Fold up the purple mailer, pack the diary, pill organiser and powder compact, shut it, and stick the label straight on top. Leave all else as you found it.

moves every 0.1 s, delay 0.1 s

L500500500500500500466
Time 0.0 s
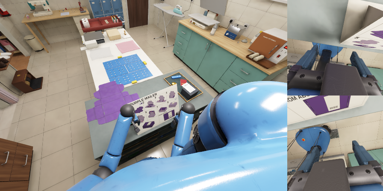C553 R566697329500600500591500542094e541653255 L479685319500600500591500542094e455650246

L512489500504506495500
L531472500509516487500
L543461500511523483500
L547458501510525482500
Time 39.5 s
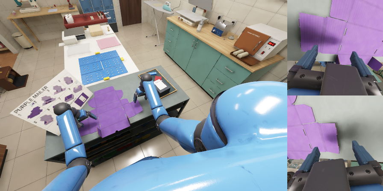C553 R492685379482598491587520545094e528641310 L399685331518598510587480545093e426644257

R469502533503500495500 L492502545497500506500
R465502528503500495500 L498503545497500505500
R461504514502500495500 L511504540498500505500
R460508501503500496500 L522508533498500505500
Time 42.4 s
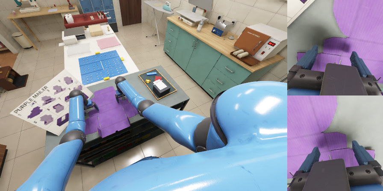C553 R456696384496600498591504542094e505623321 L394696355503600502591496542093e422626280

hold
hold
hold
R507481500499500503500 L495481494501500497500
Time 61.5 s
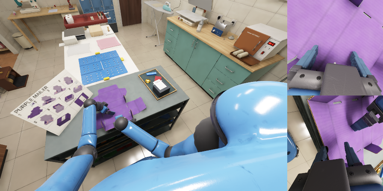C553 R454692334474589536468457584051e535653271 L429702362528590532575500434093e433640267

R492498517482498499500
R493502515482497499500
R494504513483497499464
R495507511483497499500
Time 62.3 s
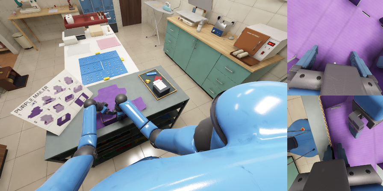C553 R451696340475597491460498592016e521648289 L429702362528590532575500434094e433640267

R504512490498500499485 L501506498
R502508494 L500499499
L499493500499501501500
L495489509498505504500
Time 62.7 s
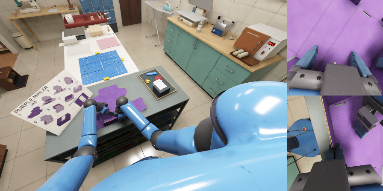C553 R452698338476597491460499592007e523649287 L429700361528591531575500433094e434640266

L491490515496509508500
L486494516495510509500
L483498513494511509500
L480500507494511509500
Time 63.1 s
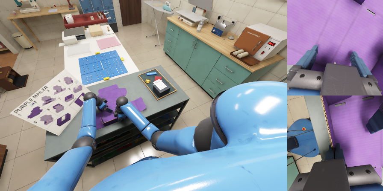C553 R452698338475597491460498592007e522649287 L422698368519596519561504421094e431631279

L478502502494511508500
L478503496494511508500
L478502493494511508500
L479503492493511507500
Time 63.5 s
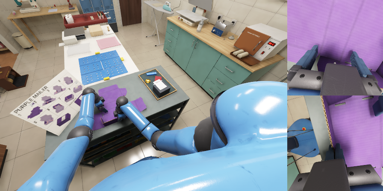C553 R452698338475597491460498592007e523649287 L414699366510599509549503413094e428623286

L480502493493510507500
L488502495496506504500
hold
L500500500
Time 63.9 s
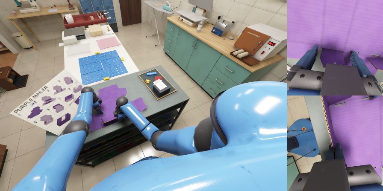C553 R452698338475597491460498592007e523649287 L408699364505600502540500408094e426619289

hold
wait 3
L500501501
hold
L500500501
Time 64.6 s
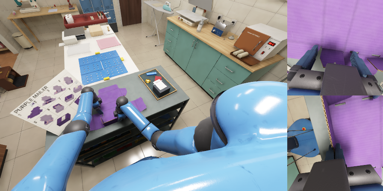C553 R452698338475597491460498592007e523649287 L408700364505600502540500408094e426618290

hold
hold
L499502500500499500486
L499503499500498500500
L501502497
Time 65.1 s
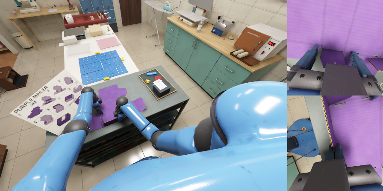C553 R452698338475597491460498592007e523649287 L408700364505600502541500409087e426618290

L503500494
L503492493
L504486491
L505483490498500500500
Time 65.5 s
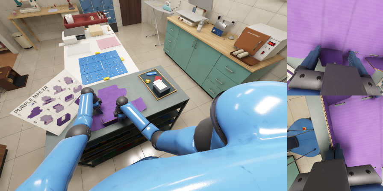C553 R452698337476597490459499591007e522649287 L409697362505600503541501409081e428625284

R500505499 L505485488497500499500
L506486486497500498500
L507489483496500498500
L508491481495500498500
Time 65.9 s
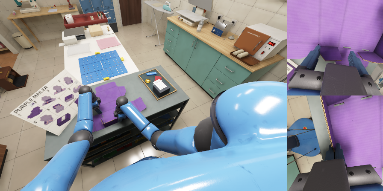C553 R452698337476596489458500591007e522649287 L411689357505600502541499409081e429630280

L510495479494500498500
L511500477
L510504477495500497500
L507507483
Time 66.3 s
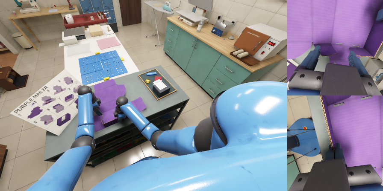C553 R452698337476596489458500591007e522649287 L414684351505600500541498409081e431635274

hold
hold
hold
L497506504499498499513
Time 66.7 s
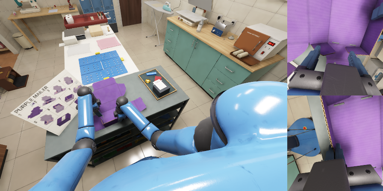C553 R452698337476597489458499591007e522649287 L414684350505600500542498409080e431635274

L491502512502497500500
L487505518501497500500
L485511520
L487516518
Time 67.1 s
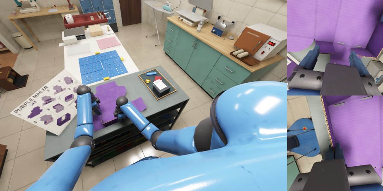C553 R452698337476597490459499591007e522649287 L410687356504600502544500410094e429631278

L490518514500500500500
L495517507
L499514501
L500509499
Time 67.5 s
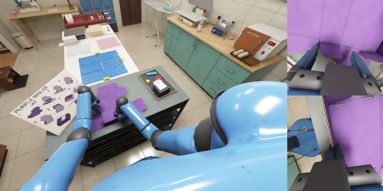C553 R452698337476597490459499591007e522649287 L407694359504600502544500410094e428627282

hold
hold
L500500501
L500501502500500500486
L501503506500502500500
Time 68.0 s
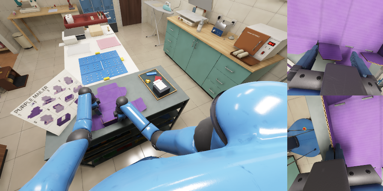C553 R452698337476597490459499591007e522649287 L407695359504600502544500410094e428627282

L502506509500503500500
L503504502
L504500492500499500500
L504496487500498500500
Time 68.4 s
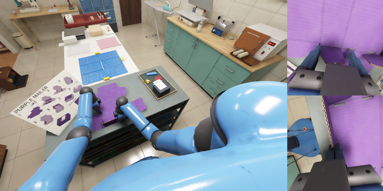C553 R452698337476597490459500591007e522649287 L408695360504600504543502410081e428627282

L505494485498498499500
L506492484497499498500
R500505501500502500500 L507491484496500498500
L508492484495500498500
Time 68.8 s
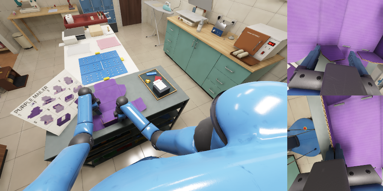C553 R452698337476596489458500591007e522649287 L410690356504600503544501410081e430632277

L509493483495500498500
L509495481495500497500
L509497481495501497500
L509500480
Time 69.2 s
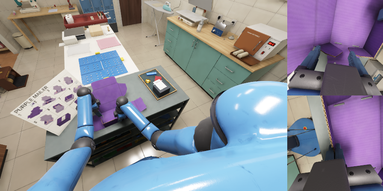C553 R452698337476596489458500591007e522649287 L413686349507600499544496410080e431635274

L509502482497500499500
L506503488
L502504495
hold
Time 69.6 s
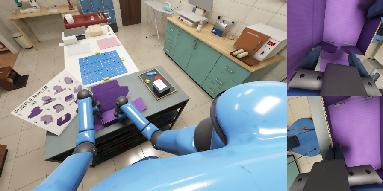C553 R452698337476596489458499591007e522649287 L416686345507600498544495410080e432638270

hold
L503505494500500500500
L506507490502501501500
L507508488502501501500
